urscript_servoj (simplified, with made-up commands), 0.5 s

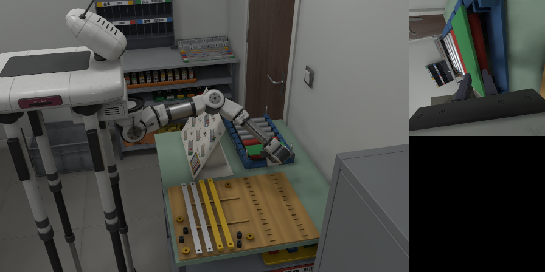R joints -14 100 131 69 -79 -102 -51, 842 63 75, -1 85 -53, 0 -53 -85, 25. Torso joints 673. Base. Camera 293 -1411 1169, 15 83 -54, 98 -18 -2
servoj([-0.2492, 1.7482, 2.2859, 1.2046, -1.3797, -1.7743, -0.8907])
rq_move(196)
set_torso([0.673])
set_base([0.000, 0.000, 0.0000])

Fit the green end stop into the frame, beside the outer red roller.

servoj([-0.2688, 1.7397, 2.2907, 1.2092, -1.3638, -1.7593, -0.8891])
rq_move(254)
set_base([0.000, 0.000, -0.0001])
